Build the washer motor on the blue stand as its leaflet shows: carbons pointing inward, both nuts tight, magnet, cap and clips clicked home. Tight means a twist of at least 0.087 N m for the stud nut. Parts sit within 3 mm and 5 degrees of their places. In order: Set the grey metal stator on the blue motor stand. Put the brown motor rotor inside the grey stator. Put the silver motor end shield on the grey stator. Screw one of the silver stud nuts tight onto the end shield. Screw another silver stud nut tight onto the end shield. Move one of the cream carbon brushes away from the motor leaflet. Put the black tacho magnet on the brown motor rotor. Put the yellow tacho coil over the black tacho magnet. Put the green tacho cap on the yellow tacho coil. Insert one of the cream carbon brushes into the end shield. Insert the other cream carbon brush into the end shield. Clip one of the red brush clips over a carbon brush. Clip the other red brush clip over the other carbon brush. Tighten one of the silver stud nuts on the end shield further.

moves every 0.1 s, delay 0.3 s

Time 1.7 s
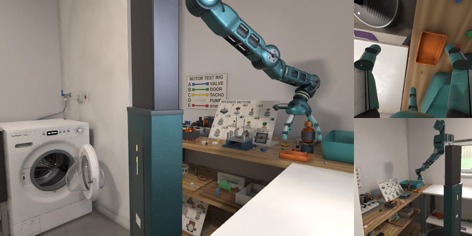C506 R632543494500600500588500548148t500416653i573542653m427542653e590461483

hold
B500500498
B500500493
B500500486
B500500478
B500500471
R500500499 B500500464
B500500458
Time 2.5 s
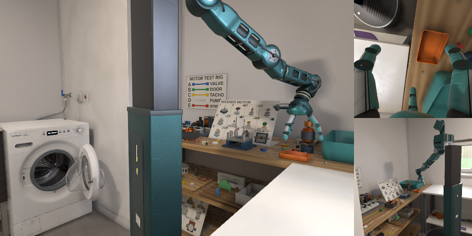C506 R633543492500600500588500547148t500416653i573542653m427542653e590461482

R500500499 B500500452
B500500446
B500500440
R500500499 B500500435
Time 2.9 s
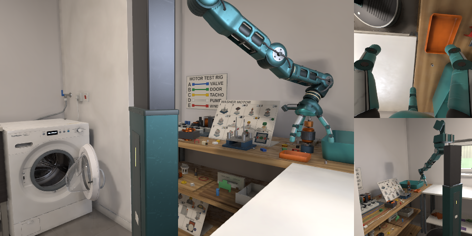C506 R636543479500600500593500538148t500416653i573542653m427542653e593461473

B500500430
R500500499 B500500426
B500500422
B500500418
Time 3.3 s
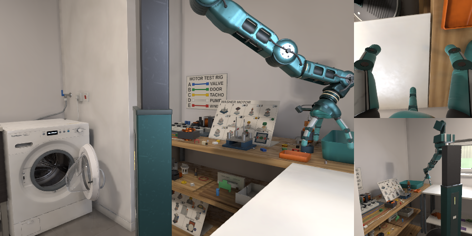C506 R639543456500600500598500522148t500416653i573542653m427542653e595461458

B500500416
B500500413
B500500412
B500500411
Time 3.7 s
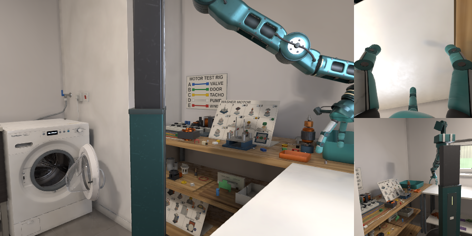C506 R637543427500600500600500500148t500416653i573542653m427542653e595461438

B500500411
B500500411
B500500412
B500500413
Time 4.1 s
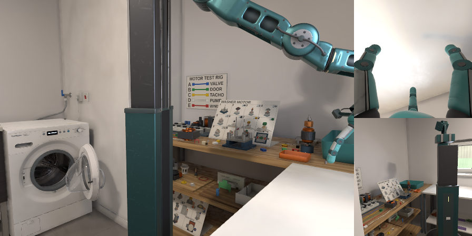C506 R627543394500600500597500475148t500416653i573542653m427542653e588461416

B500500415
B500500418
B500500421
B500500425
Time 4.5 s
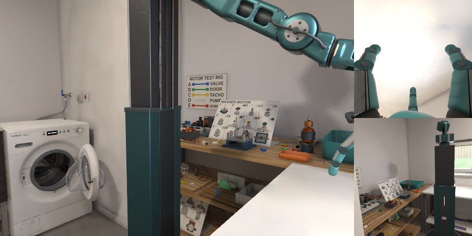C506 R608543366500600500587500451148t500416653i573542653m427542653e577461396

B500500429
B500500434
B500500439
B500500445
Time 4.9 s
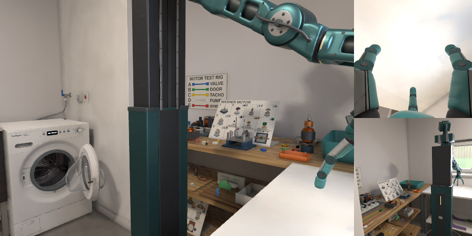C506 R586543344500600500574500433148t500416653i573542653m427542653e563461381

B500500451
B500500457
B500500463
R501500500 B500500470
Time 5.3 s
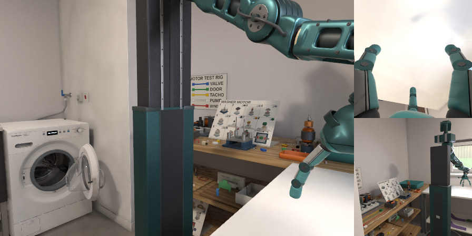C506 R566543332500600500561500420148t500416653i573542653m427542653e549461372

B500500477
B500500484
R501500501 B500500492
hold
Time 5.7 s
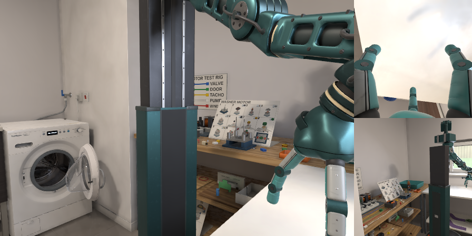C506 R552543326500600500551500414148t500416653i573542653m427542653e540461368

R501500501
hold
hold
hold
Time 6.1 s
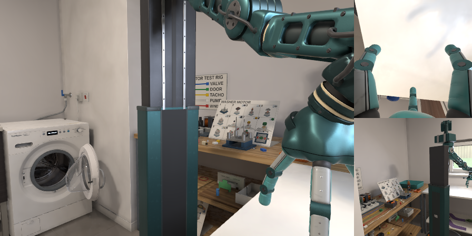C506 R549543325500600500549500413148t500416653i573542653m427542653e538461367

B499500500
B491500499
B477500499
B460500499
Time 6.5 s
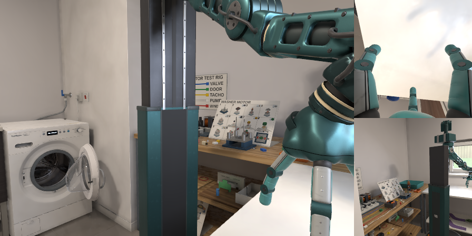C506 R549543325500600500549500413148t500416653i573542653m427542653e538461367

B449500498
B443500498
B446500498
B454500498
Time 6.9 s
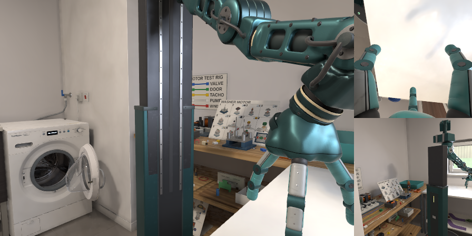C506 R544544333500600501549501413148t500416653i573542653m427542653e534461374

B468500498
B485500499
B497500504
B502500512
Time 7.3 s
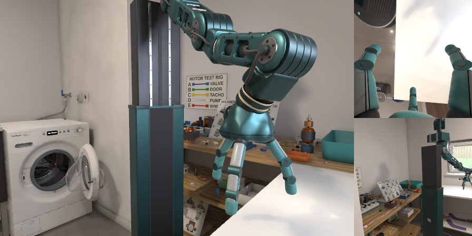C506 R532543354500600500548500412148t500416653i573542653m427542653e522461393

B501500521
R501499501 B500500530
B500500539
B500500548
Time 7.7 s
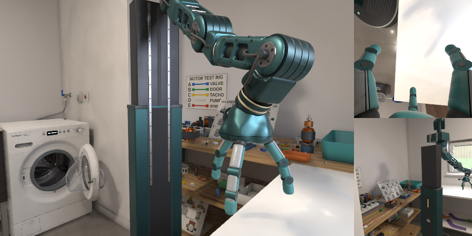C506 R534544354500600500550500413148t500416653i573542653m427542653e521461397

R501500501 B500500555
B500500562
B500500567
B500500573
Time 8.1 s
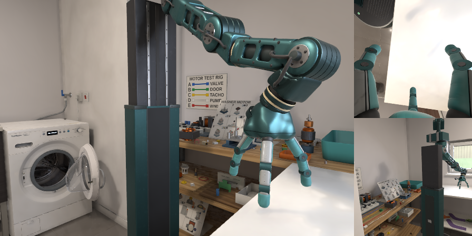C506 R548543361500600500560500420148t500416653i573542653m427542653e530461401

B500500577
R500500501 B500500581
R501500500 B500500584
B500500586
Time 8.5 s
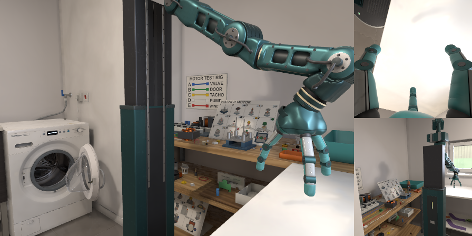C506 R571543375500600500574500433148t500416653i573542653m427542653e545461411

B500500587
B500500586
B500500585
B500500583
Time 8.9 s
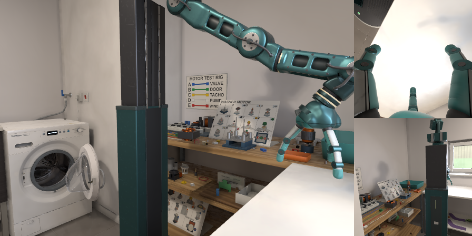C506 R594543398500600500588500453148t500416653i573542653m427542653e560461426

B500500579
B500500575
B500500570
B500500564
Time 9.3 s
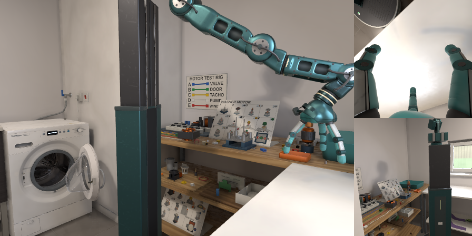C506 R611543426500600500597500476148t500416653i573542653m427542653e572461445

B500500557
R499500499 B500500550
B500500541
B500500534
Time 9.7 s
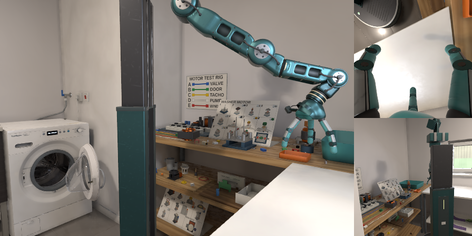C506 R619543451500600500600500495148t500416653i573542653m427542653e577461462

B500500525
R500500499 B500500516
hold
R500500499
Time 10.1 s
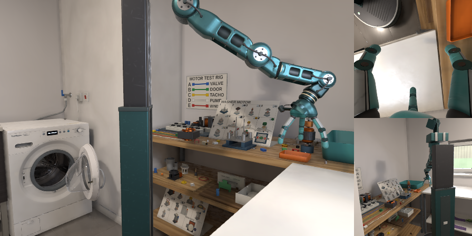C506 R622543466500600500600500507148t500416653i573542653m427542653e579461474

R500500499
hold
hold
hold
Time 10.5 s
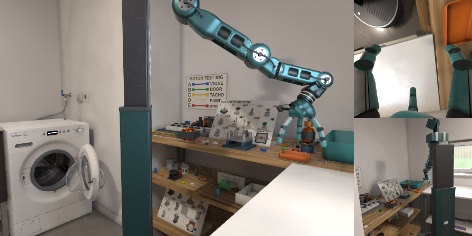C506 R622543469500600500600500508148t500416653i573542653m427542653e579461476

R506496511499501499500
R513491524497501497500
R519486538496502495500
R520484547495503495500
R520481555495503494500
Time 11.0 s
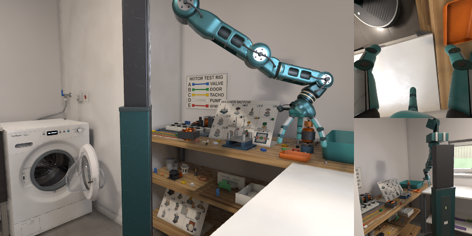C506 R623543470500600500600500508148t500416653i573542653m427542653e579461477

R518480560496504494500
R512481563497504494500
R508480564497504494500
R501482564498504495500
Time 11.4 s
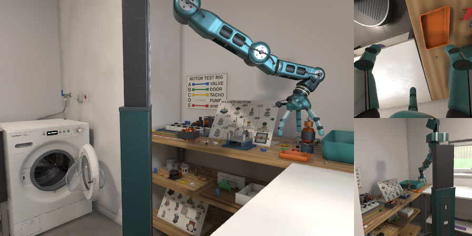C506 R631536488507599493600493505148t500416653i573542653m427542653e582457488

R497483565498504495500
R491485564499504496500
R486486564499504496500
R480487563499504497500
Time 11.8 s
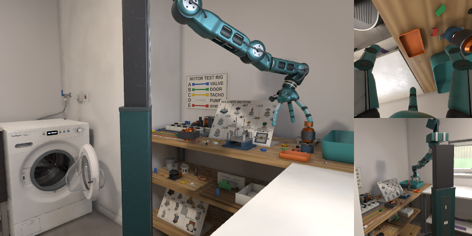C506 R634528514515598487599485499148t500416653i573542653m427542653e582452504

R476488561500504497500
R471489559500504498500
R466491557500504498500
R463491555500504499500
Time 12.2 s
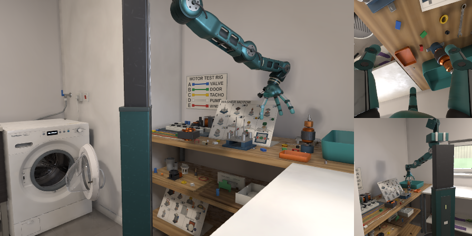C506 R629522540520597483598479494148t500416653i573542653m427542653e577449519

R459492552500504499500
R457491551501504499500
R454493549501505500500
R453494546502505500500
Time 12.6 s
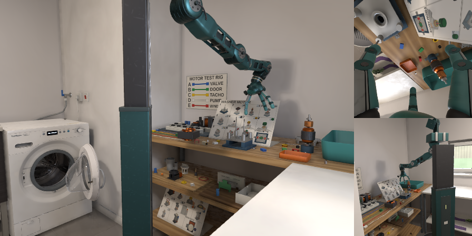C506 R615518564521596481596476488148t500416653i573542653m427542653e569449532

R451495544502504500500
R448496541503504501500
R446496540503505501500
R445497537504506501500
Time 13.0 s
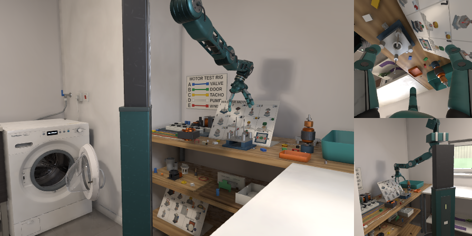C506 R596515584521596481595475481148t500416653i573542653m427542653e558450542

R445498536505506501500
R443499533506506502500
R442499531506506503500
R441499528506506504500
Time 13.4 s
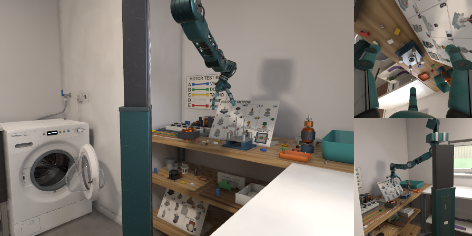C506 R574514601519597483594477473148t500416653i573542653m427542653e546452549

R440499526507506505500
R438499523507506506500
R438498520506506506500
R443497516505505506500
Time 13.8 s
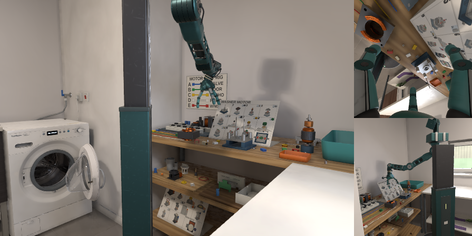C506 R550513614515598489591482463148t500416653i573542653m427542653e534456552

R450497512505504506500
R462498508504503506500
R474498504502502504500
R487498502501501502500
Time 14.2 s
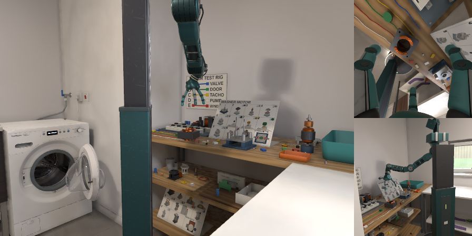C506 R524512623506600496589493455148t500416653i573542653m427542653e523460553

hold
hold
hold
R500502499
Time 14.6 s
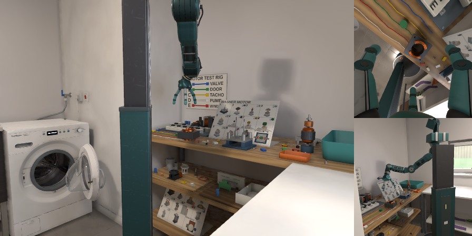C506 R512511625501600500588499452148t500416653i573542653m427542653e518462552

R500507499e500507499
R500513500e500514500
R500519500e501521500
R500524501e501523500
R500529500e500524499
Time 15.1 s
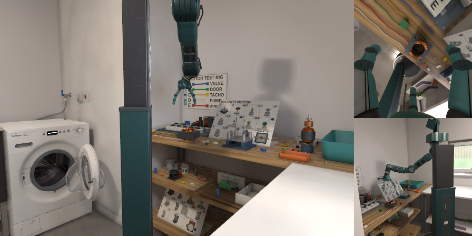C506 R512513625500600500588500452148t500416653i573542653m427542653e518463552

R500526500e500523499
R500524500e501523499
R500522500e501523500
R500523500e501523499
